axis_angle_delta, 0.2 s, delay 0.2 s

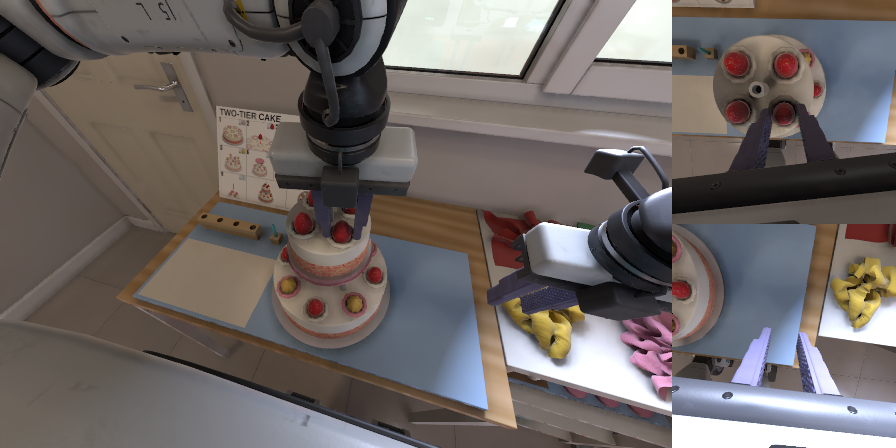R 347 -199 225, 18 0 -98, -1 -100 0, 36. L 362 69 292, 20 4 -98, 17 -99 0, 36. Base. Camera 146 20 553, 64 17 -75, 26 -97 0

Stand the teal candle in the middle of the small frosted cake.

left position: 0.6 0.9 3.8; rotation: -0.14 0.04 -0.99 0.5
base: 0.0 0.0 0.0
